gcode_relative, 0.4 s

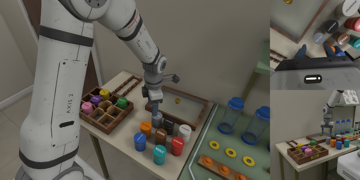R 502 11 99, -1 0 -100, -67 -74 0, 62. Base. Camera 53 -271 627, 60 50 -63, 61 -79 -5

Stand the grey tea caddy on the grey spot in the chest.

G91 G1 X1.3 Y-16.8 Z-10.6 A0.4 B0.0 C0.0 S62.4
